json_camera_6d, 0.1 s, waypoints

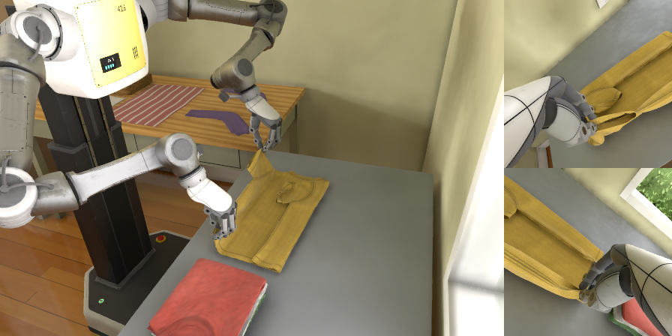R -83 151 967, -8 81 58, 90 31 -31, 0, tips 18 46 133, 25 60 135, 6 59 135, -11 55 131. L 32 -66 1162, -8 81 58, -90 -31 31, 0, tips 18 -45 132, 25 -59 135, 6 -59 134, -11 -56 132. Base. Camera 700, -5 -85 -53
{"right": {"position": [-0.083, 0.151, 0.967], "rotation": [0.428, -0.499, 0.754, 0.900, 0.309, -0.307], "gripper": 0.000, "thumb": [0.018, 0.046, 0.133], "index": [0.025, 0.060, 0.135], "middle": [0.006, 0.059, 0.135], "ring": [-0.011, 0.055, 0.131]}, "left": {"position": [0.032, -0.066, 1.162], "rotation": [-0.431, 0.497, -0.753, -0.898, -0.314, 0.307], "gripper": 0.000, "thumb": [0.018, -0.045, 0.132], "index": [0.025, -0.059, 0.135], "middle": [0.006, -0.059, 0.134], "ring": [-0.011, -0.056, 0.132]}, "base": [0.000, 0.000, 0.000]}

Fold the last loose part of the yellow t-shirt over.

{"right": {"position": [-0.077, 0.152, 0.962], "rotation": [0.428, -0.494, 0.757, 0.899, 0.321, -0.299], "gripper": 0.000, "thumb": [0.019, 0.058, 0.128], "index": [0.023, 0.051, 0.131], "middle": [0.006, 0.056, 0.134], "ring": [-0.011, 0.056, 0.131]}, "left": {"position": [0.049, -0.065, 1.153], "rotation": [-0.432, 0.495, -0.754, -0.897, -0.328, 0.298], "gripper": 0.000, "thumb": [0.018, -0.052, 0.130], "index": [0.024, -0.054, 0.132], "middle": [0.006, -0.058, 0.134], "ring": [-0.011, -0.056, 0.132]}, "base": [0.000, 0.000, 0.000]}
